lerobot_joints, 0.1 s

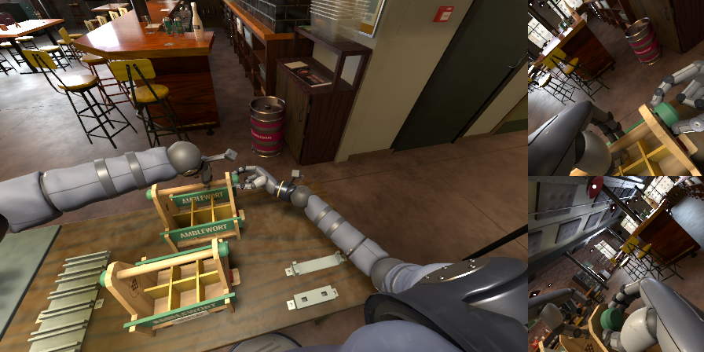R joints 12 27 -19 89 121 -29 -5, 578 -110 241, 13 99 0, 99 -13 9, 28, tips 15 25 124, 24 68 125, 6 68 125, -9 41 58, -21 41 52. L joints 88 17 -98 91 51 -69 77, 593 -17 247, 0 0 -100, -99 14 0, 13, tips 15 -31 124, 24 -59 125, 6 -59 125, -10 -43 56, -22 -42 51. Torso joints 828. Base. Camera 125 -30 721, 65 -26 -72, -37 -93 0
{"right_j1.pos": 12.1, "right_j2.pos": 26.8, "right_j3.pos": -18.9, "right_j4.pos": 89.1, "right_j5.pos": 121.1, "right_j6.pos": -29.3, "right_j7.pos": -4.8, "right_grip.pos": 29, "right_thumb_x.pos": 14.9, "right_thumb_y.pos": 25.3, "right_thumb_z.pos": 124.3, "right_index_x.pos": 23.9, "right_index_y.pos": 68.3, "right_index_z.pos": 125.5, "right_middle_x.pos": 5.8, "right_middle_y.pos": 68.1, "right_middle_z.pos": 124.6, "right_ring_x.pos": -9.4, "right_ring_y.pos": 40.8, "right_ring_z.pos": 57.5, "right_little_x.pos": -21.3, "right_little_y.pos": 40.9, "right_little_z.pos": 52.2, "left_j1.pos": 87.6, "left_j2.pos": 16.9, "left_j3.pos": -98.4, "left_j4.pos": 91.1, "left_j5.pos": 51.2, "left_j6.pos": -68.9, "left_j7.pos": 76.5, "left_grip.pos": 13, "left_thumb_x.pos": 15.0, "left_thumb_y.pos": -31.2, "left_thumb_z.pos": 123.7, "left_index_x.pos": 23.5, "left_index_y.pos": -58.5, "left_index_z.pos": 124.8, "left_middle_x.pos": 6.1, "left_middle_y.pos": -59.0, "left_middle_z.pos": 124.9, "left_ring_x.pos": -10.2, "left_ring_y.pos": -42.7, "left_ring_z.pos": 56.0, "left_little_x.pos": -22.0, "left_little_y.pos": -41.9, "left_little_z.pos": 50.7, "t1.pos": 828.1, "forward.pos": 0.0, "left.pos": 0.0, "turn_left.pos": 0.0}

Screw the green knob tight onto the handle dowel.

{"right_j1.pos": 20.5, "right_j2.pos": 41.1, "right_j3.pos": -37.2, "right_j4.pos": 94.3, "right_j5.pos": 118.1, "right_j6.pos": -16.6, "right_j7.pos": 24.4, "right_grip.pos": 13, "right_thumb_x.pos": 16.3, "right_thumb_y.pos": 37.9, "right_thumb_z.pos": 121.2, "right_index_x.pos": 23.0, "right_index_y.pos": 61.8, "right_index_z.pos": 124.2, "right_middle_x.pos": 5.6, "right_middle_y.pos": 62.8, "right_middle_z.pos": 122.8, "right_ring_x.pos": -10.0, "right_ring_y.pos": 41.4, "right_ring_z.pos": 56.9, "right_little_x.pos": -21.2, "right_little_y.pos": 41.3, "right_little_z.pos": 51.1, "left_j1.pos": 87.6, "left_j2.pos": 16.9, "left_j3.pos": -98.5, "left_j4.pos": 91.2, "left_j5.pos": 51.1, "left_j6.pos": -68.8, "left_j7.pos": 76.5, "left_grip.pos": 0, "left_thumb_x.pos": 16.3, "left_thumb_y.pos": -49.4, "left_thumb_z.pos": 117.6, "left_index_x.pos": 21.3, "left_index_y.pos": -45.7, "left_index_z.pos": 119.9, "left_middle_x.pos": 5.7, "left_middle_y.pos": -51.1, "left_middle_z.pos": 121.3, "left_ring_x.pos": -10.4, "left_ring_y.pos": -43.0, "left_ring_z.pos": 55.9, "left_little_x.pos": -21.5, "left_little_y.pos": -41.5, "left_little_z.pos": 51.0, "t1.pos": 828.6, "forward.pos": 0.0, "left.pos": 0.0, "turn_left.pos": 0.0}
